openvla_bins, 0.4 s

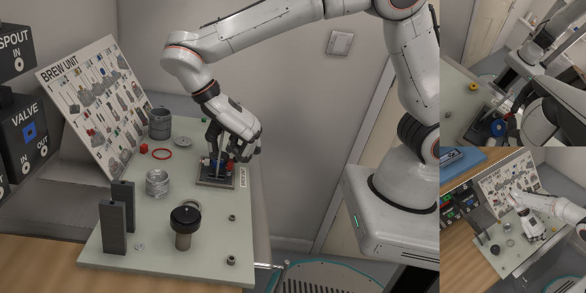R 29 41 779, -12 86 50, 99 13 2, 1, tips 24 50 154, 26 80 157, 9 64 89, -14 60 80, -31 60 72. Base. Camera 1342, 12 -85 -51

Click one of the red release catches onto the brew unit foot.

127 131 129 128 128 128 0 128 128 128 128 128 128 128 128 128 128 128 128 128 128 128 128 128 128
